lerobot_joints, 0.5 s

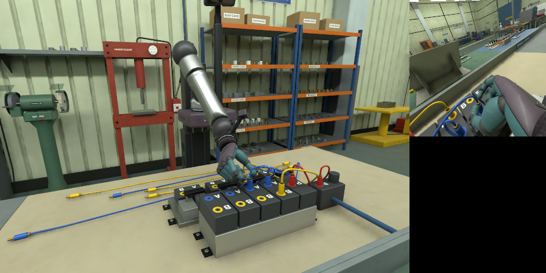R joints 34 62 29 89 13 -36 27, 749 -133 952, 73 34 -59, 48 -87 9, 8, tips 21 30 105, 20 60 106, 7 44 65, -10 40 58, -22 39 53. Torso joints 743. Base. Camera 1192 -436 1212, -90 35 -25, 37 93 -3
{"j1.pos": 33.7, "j2.pos": 62.4, "j3.pos": 29.3, "j4.pos": 89.3, "j5.pos": 12.9, "j6.pos": -35.7, "j7.pos": 26.6, "grip.pos": 8, "thumb_x.pos": 21.0, "thumb_y.pos": 29.6, "thumb_z.pos": 105.1, "index_x.pos": 19.7, "index_y.pos": 60.5, "index_z.pos": 106.3, "middle_x.pos": 6.7, "middle_y.pos": 44.2, "middle_z.pos": 64.6, "ring_x.pos": -9.7, "ring_y.pos": 40.4, "ring_z.pos": 57.8, "little_x.pos": -21.9, "little_y.pos": 39.5, "little_z.pos": 52.6, "t1.pos": 743.5, "forward.pos": 0.0, "left.pos": 0.0, "turn_left.pos": 0.0}

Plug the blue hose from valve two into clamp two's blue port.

{"j1.pos": 28.9, "j2.pos": 45.7, "j3.pos": 23.6, "j4.pos": 97.8, "j5.pos": 33.1, "j6.pos": -27.6, "j7.pos": 20.2, "grip.pos": 9, "thumb_x.pos": 18.4, "thumb_y.pos": 29.7, "thumb_z.pos": 106.1, "index_x.pos": 17.4, "index_y.pos": 64.0, "index_z.pos": 107.4, "middle_x.pos": 6.7, "middle_y.pos": 43.5, "middle_z.pos": 73.4, "ring_x.pos": -9.7, "ring_y.pos": 40.8, "ring_z.pos": 62.8, "little_x.pos": -21.1, "little_y.pos": 39.4, "little_z.pos": 56.2, "t1.pos": 743.8, "forward.pos": -0.1, "left.pos": 0.1, "turn_left.pos": 0.0}
